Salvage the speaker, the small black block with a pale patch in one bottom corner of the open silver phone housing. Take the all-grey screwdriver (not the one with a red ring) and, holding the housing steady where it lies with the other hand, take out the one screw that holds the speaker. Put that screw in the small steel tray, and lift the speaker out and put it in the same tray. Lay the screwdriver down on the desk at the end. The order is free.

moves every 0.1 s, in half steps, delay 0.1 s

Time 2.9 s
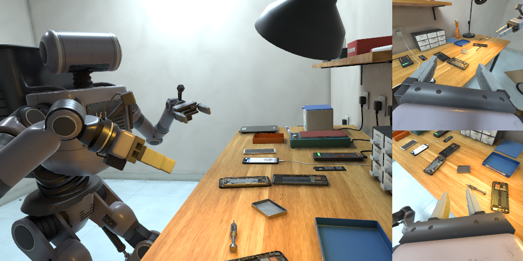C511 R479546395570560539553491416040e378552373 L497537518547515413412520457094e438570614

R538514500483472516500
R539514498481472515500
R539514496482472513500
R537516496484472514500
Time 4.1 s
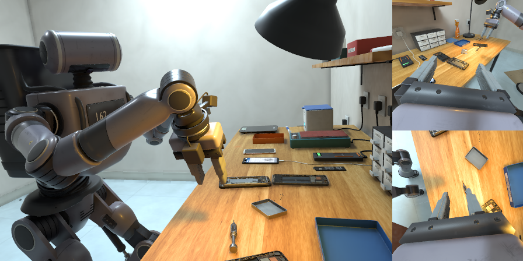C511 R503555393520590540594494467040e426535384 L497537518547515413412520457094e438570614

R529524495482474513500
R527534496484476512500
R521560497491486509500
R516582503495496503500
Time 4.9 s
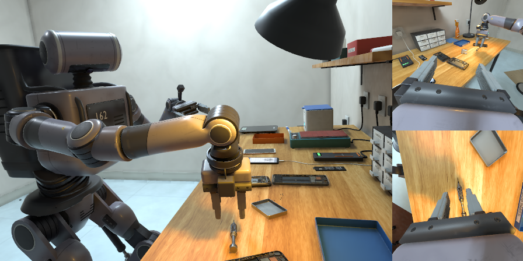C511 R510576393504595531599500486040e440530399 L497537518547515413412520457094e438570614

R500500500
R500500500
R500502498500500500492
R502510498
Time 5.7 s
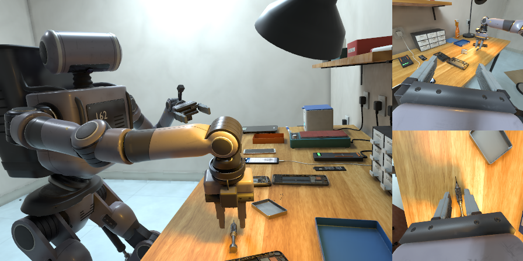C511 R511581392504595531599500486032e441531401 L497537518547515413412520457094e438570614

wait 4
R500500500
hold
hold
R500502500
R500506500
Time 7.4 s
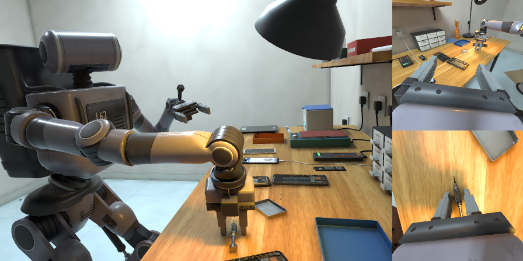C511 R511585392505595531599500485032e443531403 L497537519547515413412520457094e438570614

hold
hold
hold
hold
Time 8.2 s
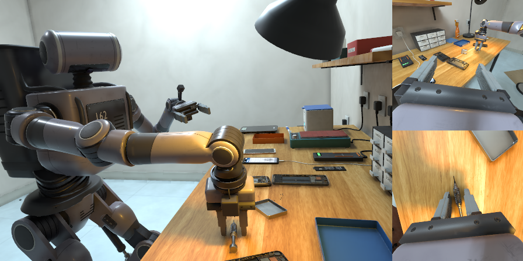C511 R512585392505595531599500485032e442531403 L497537518547515413412520457094e438570614

hold
hold
hold
hold
hold
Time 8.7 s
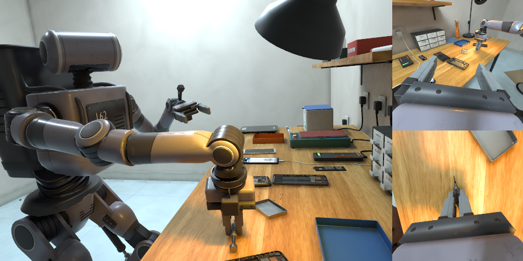C511 R512584392505595531599500485013e442531403 L497537518547515413412520457094e438570614

R500454500500512498500 L497508457500504502460
R502410500500526498500 L493518416499508506460
R499398506502532498500 L491522395497510508460
R501410520502534500500 L493522395497510508500
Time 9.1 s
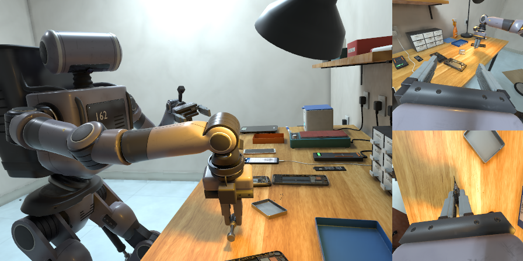C511 R512576392508595530597499476013e439531398 L496538510544516412411518459094e444572609

R498432526502536500500 L491522393497510506500
R497452530502538500500 L489520393499510506460
R494464536502538500500 L489522393499510508460
R496468538502538500500 L491520393497510508467
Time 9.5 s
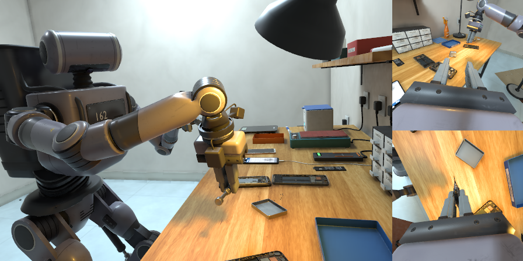C511 R511561396516595527588499452013e435531392 L494543488537516408407513465033e454580590

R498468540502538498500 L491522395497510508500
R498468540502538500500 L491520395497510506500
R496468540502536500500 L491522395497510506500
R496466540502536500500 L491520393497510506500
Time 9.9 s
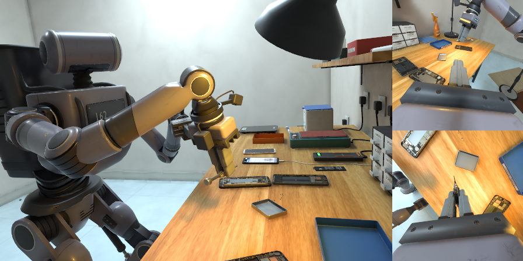C511 R510554404523595523572499430013e433533390 L493547467529515406404507471000e458584571

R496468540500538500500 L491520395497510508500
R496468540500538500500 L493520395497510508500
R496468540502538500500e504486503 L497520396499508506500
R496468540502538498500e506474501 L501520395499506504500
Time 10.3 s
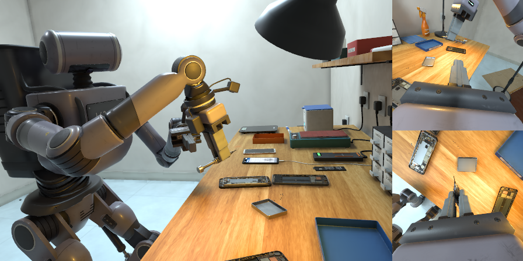C511 R509547413528595516551499414001e433532391 L491551445522514403402502478000e459583554

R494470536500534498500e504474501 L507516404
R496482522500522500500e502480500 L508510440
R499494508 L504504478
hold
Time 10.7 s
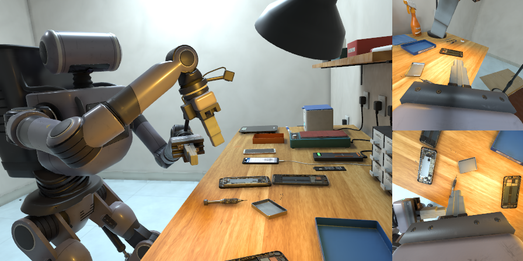C511 R508542420532594509530499405000e434527391 L491554426518514403402500481000e460579540

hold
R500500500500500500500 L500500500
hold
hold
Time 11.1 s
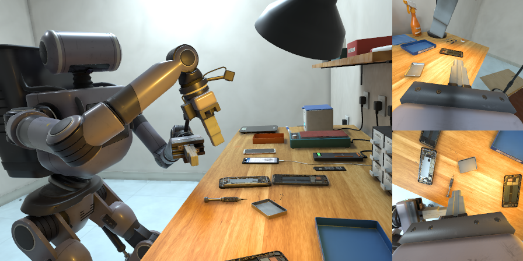C511 R508542420531594509529500404000e434527391 L492554426519514403402500481000e460579540

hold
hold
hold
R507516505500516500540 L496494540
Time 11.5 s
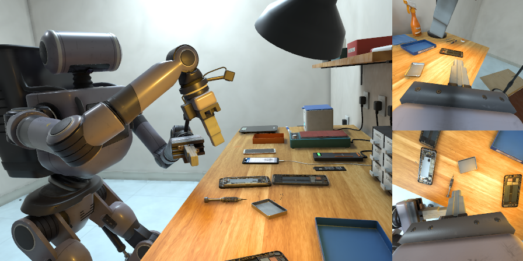C511 R508542420531595509529500404000e434527391 L492554426519514403402500481000e460579539

R512532512500530498500 L493488578
R515540519500538498500 L494488600
R514538516500538498500 L490488598
R514538516500538498500 L492488598
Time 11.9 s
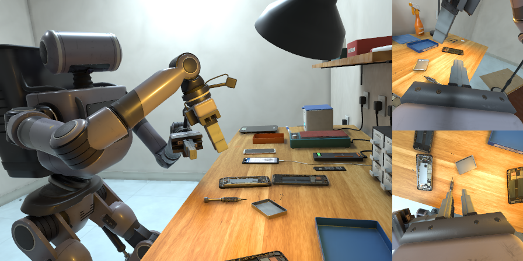C511 R511547422533594504512500401037e435529392 L491552439519514403402500481000e460582550

R512542514500536498500 L491486592
R510554516502526500500 L495492558
R507562519502516500500 L496498522
R505572519 L500500502
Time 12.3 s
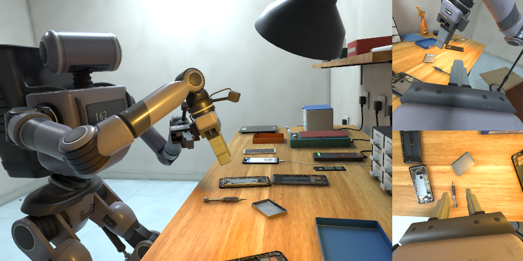C511 R513556425534594496487500401040e437534395 L489549457519514403402501481000e459584564

R503576521
R501572518
R501564516
R501538508
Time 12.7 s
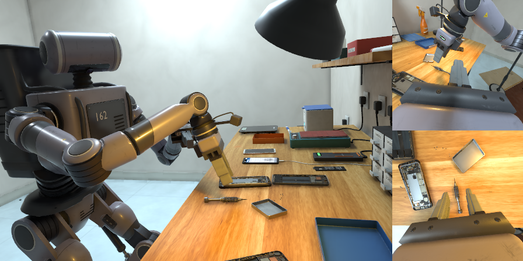C511 R514571429533594495485500401040e436541397 L489549457519514403402500481000e459584565

hold
hold
hold
R500512500500500500492
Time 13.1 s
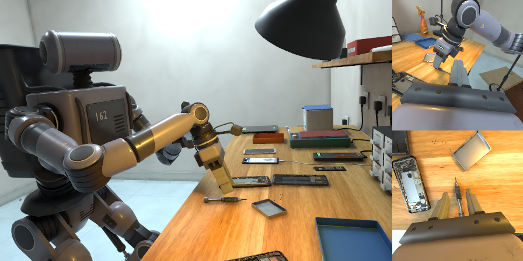C511 R514576430534594495485500401040e436543397 L489549457519514403402500481000e459584565

R500524500
R500532500498500500500
R502528500
R500518500
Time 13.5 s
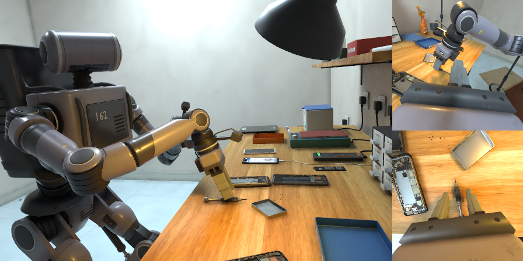C511 R514581430534594494485500401040e435545397 L489550457519514403402500481000e459584565

hold
hold
hold
hold
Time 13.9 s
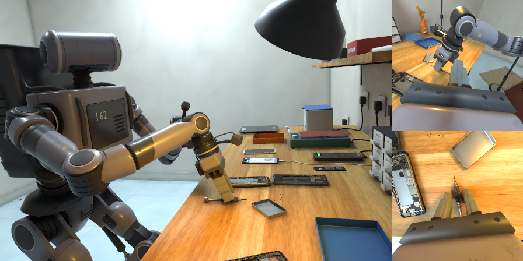C511 R514583430534594494485500401032e435546397 L489550457519514403402500481000e459584565

hold
R500502500
R500504500
R500508500
R500510500
R500510500
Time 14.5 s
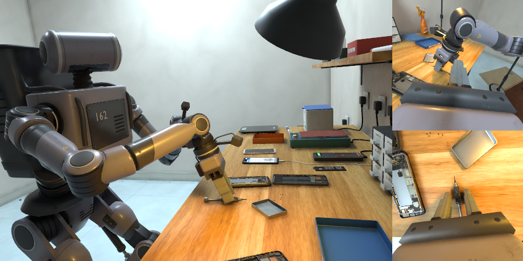C511 R514584430534594494485500401032e435547397 L489550457519514403402500481000e459584565

R500508500
R500508500
R500508500
R500500500
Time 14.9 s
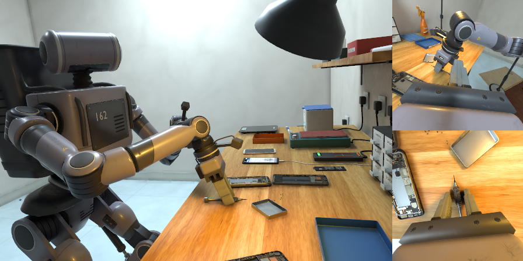C511 R514585430534594494485500401032e434547397 L489549457519514403402501481000e459584565

hold
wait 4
R502500500500500500468
hold
hold
